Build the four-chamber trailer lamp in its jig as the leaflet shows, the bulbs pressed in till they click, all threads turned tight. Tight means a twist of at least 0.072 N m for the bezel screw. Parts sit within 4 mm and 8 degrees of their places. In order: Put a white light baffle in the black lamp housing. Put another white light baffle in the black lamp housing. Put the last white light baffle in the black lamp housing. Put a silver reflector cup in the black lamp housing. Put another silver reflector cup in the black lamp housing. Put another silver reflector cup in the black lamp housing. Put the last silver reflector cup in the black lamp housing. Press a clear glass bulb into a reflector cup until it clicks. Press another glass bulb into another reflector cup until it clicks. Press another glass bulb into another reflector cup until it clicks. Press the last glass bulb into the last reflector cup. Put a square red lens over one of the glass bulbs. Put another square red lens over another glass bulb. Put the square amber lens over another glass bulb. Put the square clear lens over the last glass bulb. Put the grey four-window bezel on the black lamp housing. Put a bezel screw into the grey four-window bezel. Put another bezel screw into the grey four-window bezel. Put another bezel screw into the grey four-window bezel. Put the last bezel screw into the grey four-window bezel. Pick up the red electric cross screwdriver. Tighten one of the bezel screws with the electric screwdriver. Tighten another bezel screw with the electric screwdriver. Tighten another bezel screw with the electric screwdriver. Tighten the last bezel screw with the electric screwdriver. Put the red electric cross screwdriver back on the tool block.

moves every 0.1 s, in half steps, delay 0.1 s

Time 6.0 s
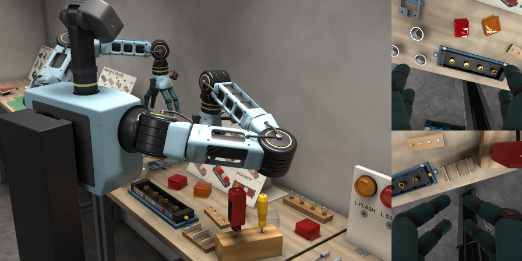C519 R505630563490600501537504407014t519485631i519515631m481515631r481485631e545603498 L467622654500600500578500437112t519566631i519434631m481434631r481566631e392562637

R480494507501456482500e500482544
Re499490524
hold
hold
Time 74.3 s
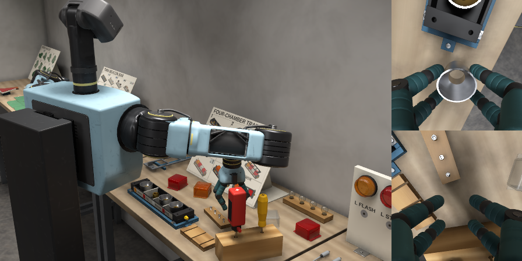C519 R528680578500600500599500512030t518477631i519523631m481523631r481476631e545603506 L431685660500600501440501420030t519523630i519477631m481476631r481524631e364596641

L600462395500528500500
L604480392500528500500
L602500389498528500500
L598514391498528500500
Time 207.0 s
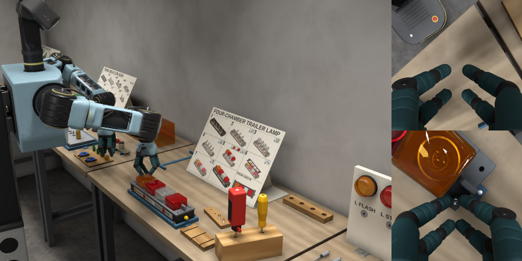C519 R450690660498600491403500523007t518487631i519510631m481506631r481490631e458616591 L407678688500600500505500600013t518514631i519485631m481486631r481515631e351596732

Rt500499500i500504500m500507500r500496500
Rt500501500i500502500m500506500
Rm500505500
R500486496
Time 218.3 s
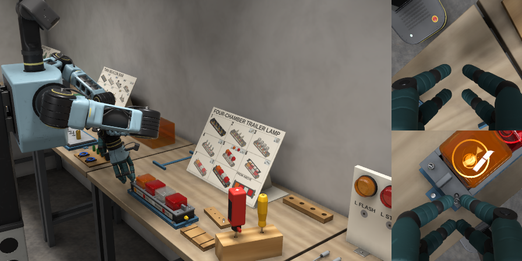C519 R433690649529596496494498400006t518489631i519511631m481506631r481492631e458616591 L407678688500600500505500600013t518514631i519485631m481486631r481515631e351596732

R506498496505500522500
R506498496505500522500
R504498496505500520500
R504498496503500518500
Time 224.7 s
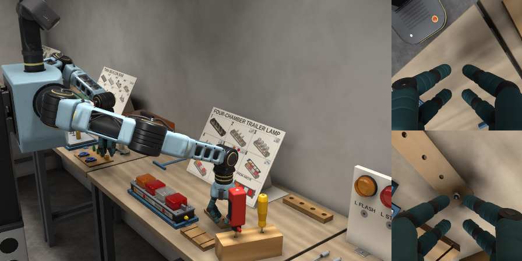C519 R521696582500600500597501476016t518484631i519516631m481516631r481484631e466608540 L407678687500600500505500600013t518514631i519485631m481486631r481515631e351596732

R496514498
hold
hold
hold
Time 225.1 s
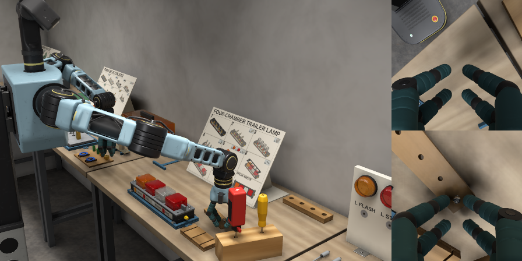C519 R521698582500600500597500476016t518484631i519516631m481516631r481484631e466610540 L407678687500600500505500600013t518514631i519485631m481486631r481515631e351596732

hold
R498496500
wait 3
Rt500505500i500495500m500495500r500504500
hold
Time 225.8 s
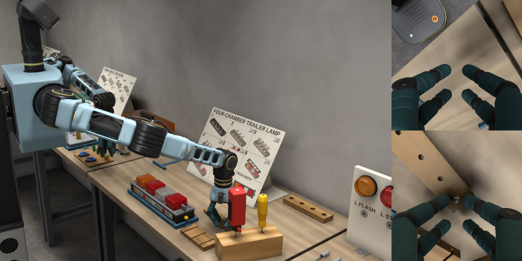C519 R521698582500600500597500476016t518484631i519516631m481516631r481484631e466610540 L407678687500600500505500600013t518514631i519485631m481486631r481515631e351596732

Rt500505500i500495500m500495500r500504500
Rt500505500i500495500m500495500r500504500
R498498500t500501500i500499500m500495500r500504500
Ri500500499m500495500r500504500
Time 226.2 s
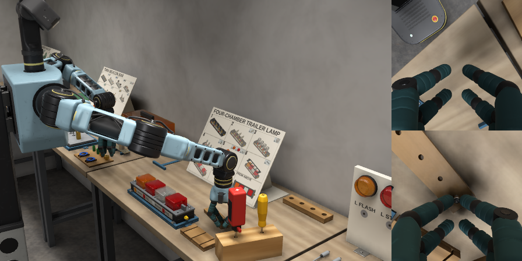C519 R521698582500600500597500476006t518489631i519511631m481510631r481488631e466610540 L407678687500600500505500600013t518514631i519485631m481486631r481515631e351596732

Rt500499499i500500499m500495500r500504500
Rr500504500
Rt500502499i500497499m500498499r500501499
Rt500504499i500496499m500497498r500502498
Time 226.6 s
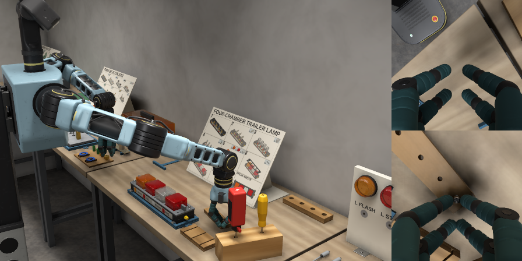C519 R521698582500600500597500476008t518488631i519512631m481506632r481492631e466610540 L407678687500600500505500600013t518514631i519485631m481486631r481515631e351596732

hold
hold
hold
Rt500502500
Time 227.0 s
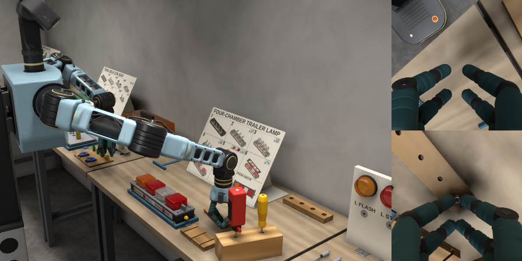C519 R521698582500600500597500476006t518490631i519512631m481505631r481492630e466610540 L407678687500600500505500600013t518514631i519485631m481486631r481515631e351596732

hold
hold
hold
R498480498
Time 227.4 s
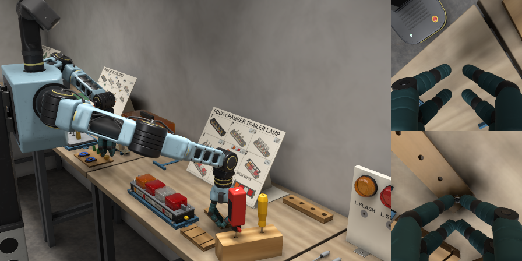C519 R521698582500600500597500476006t518490631i519512631m481505631r481492630e466610540 L407678687500600500505500600013t518514631i519485631m481486631r481515631e351596732

R494460498
R474444499506500498500
R448438497512500497500e478460427
R416436497522500495500e458460398
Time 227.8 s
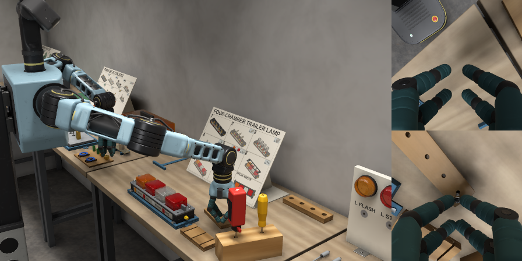C519 R520693582501600501597500476006t518490631i519512631m481505631r481492630e465608538 L407678687500600500505500600013t518514631i519485631m481486631r481515631e351596732

R388436496530500494500e437462378
R368438495534500492500e419462371
R358448494536500492500
R358478496538500492500
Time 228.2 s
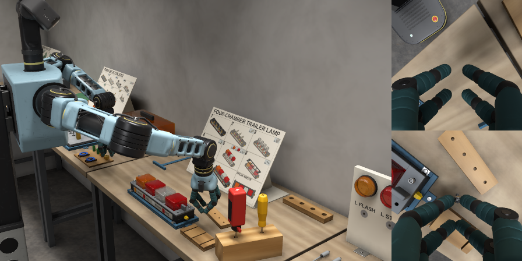C519 R504683582505599516597498476006t518490631i519512631m481505631r481492630e458601520 L407678687500600500505500600013t518514631i519485631m481486631r481515631e351595732

R366512499536500494500
R392540500530500496500
R424552500520500499500
R456542500512500501500
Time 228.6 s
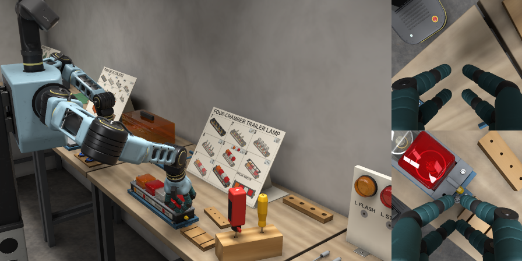C519 R486685581509594533597499476006t518490631i519512631m481505631r481492630e444599506 L407678687500600500505500600013t518514631i519485631m481486631r481515631e351596732

R478526501
hold
hold
hold
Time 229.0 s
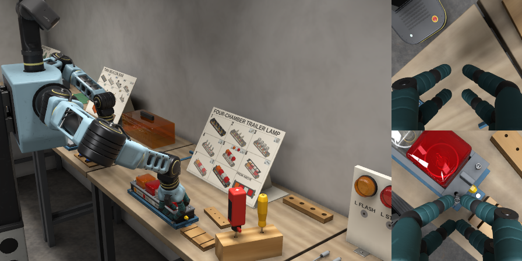C519 R482689581509593537597500476006t518490631i519512631m481505631r481492630e443599505 L407678687500600500505500600013t518514631i519485631m481486631r481515631e351596732

hold
R500502500502498508500
R502504502501496516500
R502506504501496516500
R502506504
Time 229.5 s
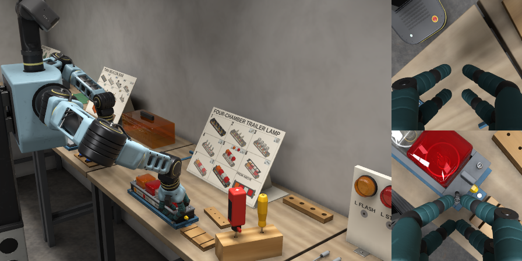C519 R482689581506593537597503477006t518490631i519512631m481505631r481492630e444600505 L407678687500600500505500600013t518514631i519485631m481486631r481515631e351596732

hold
hold
hold
hold
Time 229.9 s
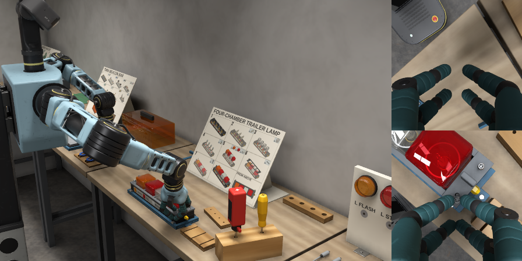C519 R482690582501593537597508478006t518490631i519512631m481505631r481492630e445600507 L407678687500600500505500600013t518514631i519485631m481486631r481515631e351596732

hold
R498498502494500500500
R498498502488500499500
R496496504482500501500
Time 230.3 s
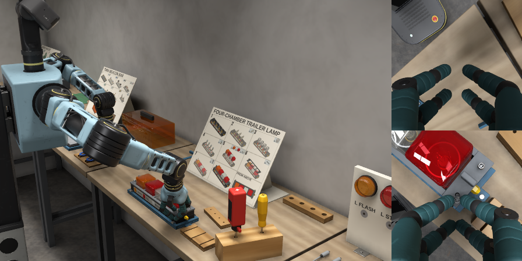C519 R482690582501593536597508478006t518490631i519512631m481505631r481492630e445600507 L407678687500600500505500600013t518514631i519485631m481486631r481515631e351596732

R498496506480500501500
R498496506478500501500
R498496506476500501500
R498498506476500501500
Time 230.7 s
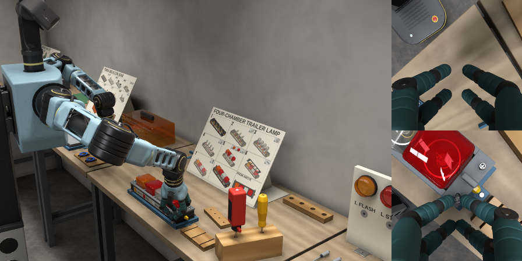C519 R482690583500597526597506477006t518490631i519512631m481505631r481492630e448601509 L407678687500600500505500600013t518514631i519485631m481486631r481515631e351596732

R498498506476500501500
R498498506478500501500
R500498506478500501500
R500500504480500501500
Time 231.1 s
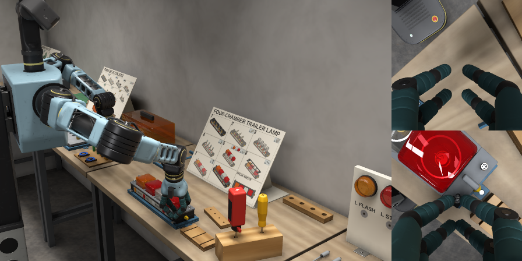C519 R482690583500599514597503477006t518490631i519512631m481505631r481492630e452602513 L407678687500600500505500600013t518514631i519485631m481486631r481515631e351596732

R500502504482500499500
R498502504488500499500
R498500502
hold
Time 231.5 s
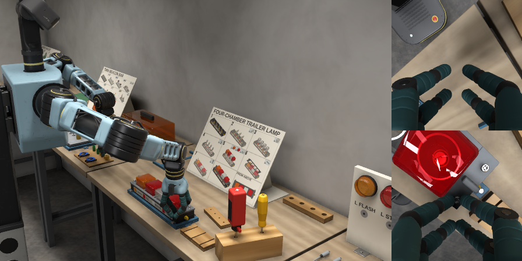C519 R482690584500600505597501476006t518490631i519512631m481505631r481492630e455602517 L407678687500600500505500600013t518514631i519485631m481486631r481515631e351596732

hold
hold
Rt500501500i500498500m500499500r500501500
Rt500501500i500500501m500501500r500501500
Rt500498500i500502500m500502500r500498500
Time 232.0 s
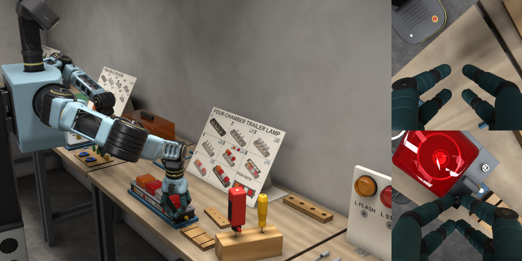C519 R482690584500600504597501476006t518490632i519512632m481506631r481491630e455603517 L407678687500600500505500600013t518514631i519485631m481486631r481515631e351596732

Rt500496500i500504500m500504500r500496500
Rt500495500i500505500m500504500
Ri500502500m500507500r500497500
Rt500499499i500500499r500498500
